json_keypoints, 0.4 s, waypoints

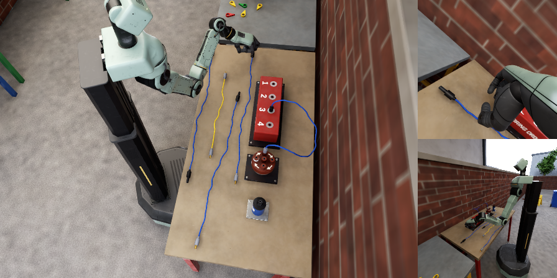R 605 329 982, 19 -12 -97, 92 -31 22, 15, tips 22 33 129, 23 80 131, 8 52 90, -14 48 80. Base. Camera 142 -889 2345, 7 48 -88, 97 -25 -6
{"arm": {"points": [582.4, 343.7, 1099.3, 589.1, 334.8, 978.6, 621.0, 323.9, 986.1], "thumb": [22.3, 32.6, 128.5], "index": [23.1, 80.2, 130.7], "middle": [7.6, 52.3, 89.5], "ring": [-13.5, 48.1, 79.7]}, "base": [0.0, 0.0, 0.000]}

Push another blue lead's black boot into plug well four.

{"arm": {"points": [612.5, 353.6, 1038.6, 616.1, 383.7, 921.2, 647.0, 368.2, 923.3], "thumb": [21.5, 31.8, 128.7], "index": [23.0, 80.5, 130.3], "middle": [7.6, 52.4, 89.7], "ring": [-13.6, 48.8, 79.0]}}
